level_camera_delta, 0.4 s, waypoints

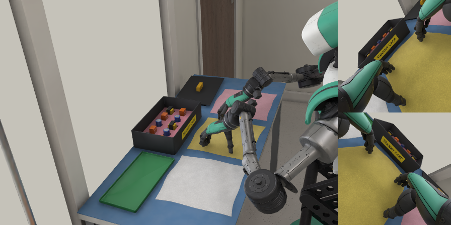R 203 830 1365, -1 100 0, -98 -1 19, 86, tips 15 -3 125, 21 97 125, 4 98 125, -13 99 122, -28 97 106. L 121 831 1196, -2 100 1, 77 2 -63, 88, tips 15 4 125, 21 -99 125, 4 -98 125, -12 -99 121, -28 -99 105. Base. Camera 849, -4 49 87, 100 8 0

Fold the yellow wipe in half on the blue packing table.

R500506500500500500502t500498500i500500500m500501500r500500500l500502499 L500507500500500500499t500500499i500501500m500499500r500500500l500500500 B500500500
